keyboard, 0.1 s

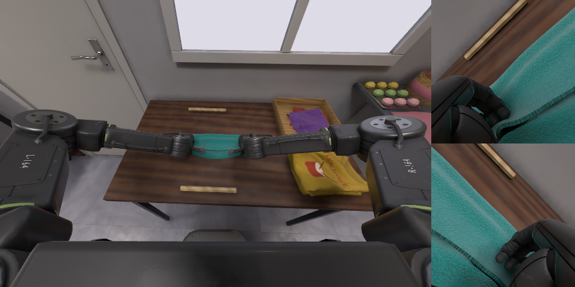R 120 561 376, 0 100 6, 0 -6 100, 33, tips 12 17 104, 18 62 105, 3 62 105, -11 62 102, -23 61 92. L -114 562 381, -1 100 5, 1 6 -100, 36, tips 13 -15 104, 18 -65 105, 3 -64 105, -10 -62 102, -23 -63 92. Base. Head 0 54. Camera 1337, 0 81 59, 100 0 0

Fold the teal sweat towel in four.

R> a1 s1 x6 thumb 0 4 0 L> s2 x36 thumb 1 -7 -4 index 0 4 -2 middle 0 2 -1
